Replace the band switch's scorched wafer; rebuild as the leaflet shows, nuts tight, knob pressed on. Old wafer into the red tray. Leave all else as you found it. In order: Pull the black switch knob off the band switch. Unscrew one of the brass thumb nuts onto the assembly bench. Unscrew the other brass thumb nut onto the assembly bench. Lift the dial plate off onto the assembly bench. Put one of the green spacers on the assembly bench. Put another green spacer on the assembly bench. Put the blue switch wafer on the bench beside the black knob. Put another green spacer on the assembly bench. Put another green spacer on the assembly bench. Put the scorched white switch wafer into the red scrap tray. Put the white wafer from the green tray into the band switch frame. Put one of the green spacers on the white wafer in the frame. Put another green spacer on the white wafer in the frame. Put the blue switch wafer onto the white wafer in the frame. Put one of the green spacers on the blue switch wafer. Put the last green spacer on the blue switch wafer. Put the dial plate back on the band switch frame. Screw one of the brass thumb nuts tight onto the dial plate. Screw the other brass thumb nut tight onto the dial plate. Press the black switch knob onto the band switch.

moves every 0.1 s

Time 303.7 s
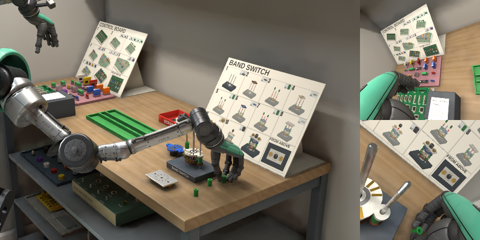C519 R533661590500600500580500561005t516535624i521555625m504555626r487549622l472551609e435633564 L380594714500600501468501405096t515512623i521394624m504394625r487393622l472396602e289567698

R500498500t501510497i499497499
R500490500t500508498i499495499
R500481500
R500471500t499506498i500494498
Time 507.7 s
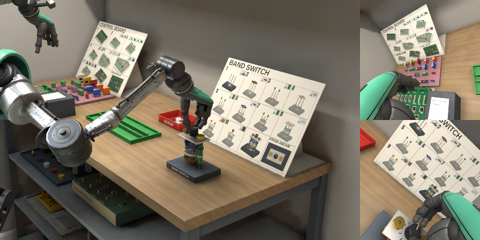C519 R511627606500600501575500566022t514528625i523565625m506565625r490542557l478541552e432619549 L380594714500600501468501405096t515512623i521394624m504394625r487393622l472396602e289568698

R498471498500502501500t500500499i500501500m500501500r500500501l500500501e508488503
R493468494500508501500t500494500i500506500m500505500r500498503l500500503
R487466488499514500500t501489500i500511500m500511500r500498506l500499503
R483464485499519500500t501484500i500517500m500516500r500500504l500499503
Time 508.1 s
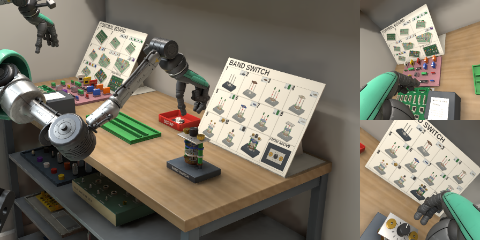C519 R509615604499600501582500557032t515523624i524571625m506570625r490540560l478541554e434616549 L380594714500600501468501405096t515512623i521394624m504394625r487393622l472396602e289568698

R481464484499520500500t500486500i500514500m500514500r500500503l501498504
R485472487500516500500i500508500r500500502
R490481491500511500500r500500502l501499503
R495491496r500500502
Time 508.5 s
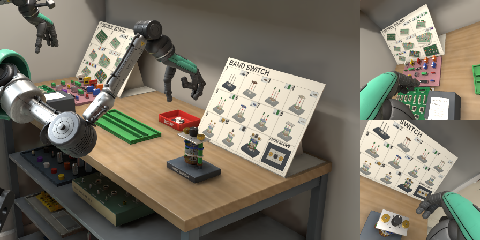C519 R502603598500600501593500536059t515510624i524584625m506584625r490540564l479539558e434614549 L380594714500600501468501405096t515512623i521394624m504394625r487393622l472396602e289568698

Rr500500502l500500502
Rr500500502
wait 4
R500499500500501500500
hold
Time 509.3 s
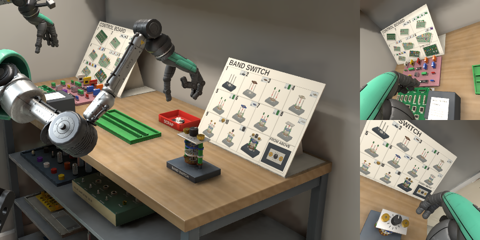C519 R502603598500600501593500535060t514509624i524584625m506584625r490540566l478539560e434614549 L380594714500600501468501405096t515512623i521394624m504394625r487393622l472396602e289568698

hold
hold
hold
hold
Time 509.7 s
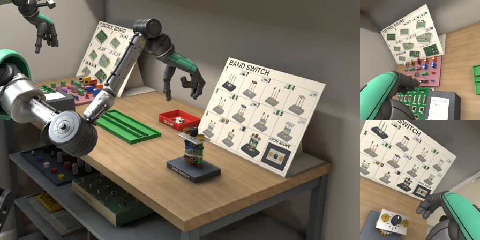C519 R502603598500600501594500535060t514509624i524584625m506584625r490540566l478539560e434613549 L380594714500600501468501405096t515512623i521394624m504394625r487393622l472396602e289568698

hold
hold
hold
hold
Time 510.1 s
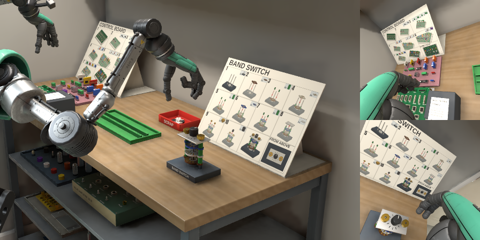C519 R502603598500600501594500535060t514509624i524584625m506584625r490540566l478539560e434613549 L380594714500600501468501405096t515512623i521394624m504394625r487393622l472396602e289568698

done
